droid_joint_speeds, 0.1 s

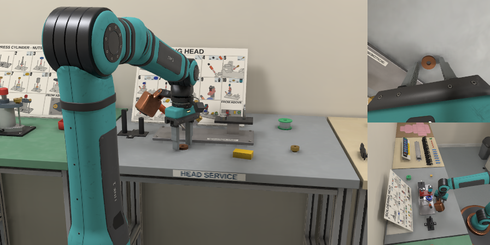R joints -12 -8 118 0 70 -69, 545 99 17, 0 0 -100, -99 17 0, 50. Camera -568 -568 468, 82 49 -28, 51 -86 0

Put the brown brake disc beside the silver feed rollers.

[0.00, 0.00, 0.00, 0.00, 0.00, 0.00, 0.54]
